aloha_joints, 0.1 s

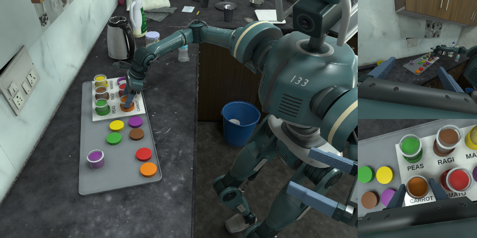R joints 42 75 -44 104 -117 70 37, 495 -438 916, 43 -8 -90, -18 -98 0, 61. L joints 19 48 42 118 -57 86 -30, 346 316 1240, 47 -88 -7, -88 -45 -16, 110. Torso joints 386. Base. Camera 682 512 1652, -30 -68 -67, -91 42 -1
[0.334, 0.845, 0.734, 2.059, -0.994, 1.499, -0.522, 1.00, 0.727, 1.311, -0.774, 1.813, -2.034, 1.217, 0.641, 0.56, 0.386, 0.000, 0.000, 0.000]

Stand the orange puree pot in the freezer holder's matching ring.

[0.334, 0.844, 0.734, 2.059, -0.994, 1.499, -0.522, 1.00, 0.727, 1.312, -0.774, 1.813, -2.034, 1.216, 0.641, 0.63, 0.386, 0.000, 0.000, 0.000]
